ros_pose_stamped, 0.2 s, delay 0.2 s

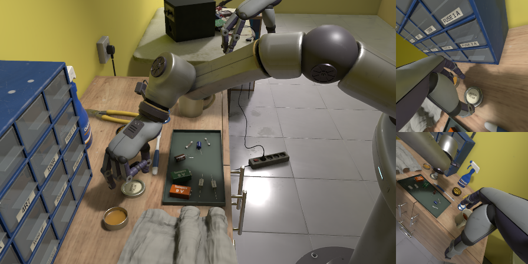R 517 0 239, 0 0 -100, 88 47 0, 106, tips 16 -12 136, 28 115 137, 5 116 138, -18 116 134. L 707 361 49, 1 2 -100, -45 -89 -2, 38, tips 17 -9 137, 26 -92 139, 6 -36 99, -11 -30 88. Camera 394 842 565, 25 -78 -58, -95 -30 0
right_pose: {position: {x: 0.5170, y: 0.0002, z: 0.2390}, orientation: {x: 0.515, y: 0.857, z: 0.000, w: 0.000}}
right_gripper: {position: 0.1056}
right_thumb: {thumb_x: 0.0164, thumb_y: -0.0122, thumb_z: 0.1357}
right_index: {index_x: 0.0284, index_y: 0.1147, index_z: 0.1373}
right_middle: {middle_x: 0.0055, middle_y: 0.1158, middle_z: 0.1379}
right_ring: {ring_x: -0.0176, ring_y: 0.1158, ring_z: 0.1339}
left_pose: {position: {x: 0.7068, y: 0.3606, z: 0.0488}, orientation: {x: -0.973, y: 0.232, z: -0.003, w: 0.010}}
left_gripper: {position: 0.0382}
left_thumb: {thumb_x: 0.0167, thumb_y: -0.0095, thumb_z: 0.1370}
left_index: {index_x: 0.0262, index_y: -0.0924, index_z: 0.1387}
left_middle: {middle_x: 0.0055, middle_y: -0.0360, middle_z: 0.0987}
left_ring: {ring_x: -0.0109, ring_y: -0.0303, ring_z: 0.0883}

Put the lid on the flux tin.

right_pose: {position: {x: 0.5170, y: 0.0000, z: 0.2389}, orientation: {x: 0.515, y: 0.857, z: 0.000, w: 0.000}}
left_pose: {position: {x: 0.7060, y: 0.3598, z: 0.0428}, orientation: {x: -0.972, y: 0.233, z: -0.004, w: 0.012}}
left_thumb: {thumb_x: 0.0172, thumb_y: -0.0093, thumb_z: 0.1365}
left_index: {index_x: 0.0259, index_y: -0.0924, index_z: 0.1386}
left_middle: {middle_x: 0.0055, middle_y: -0.0360, middle_z: 0.0988}
left_ring: {ring_x: -0.0109, ring_y: -0.0303, ring_z: 0.0885}
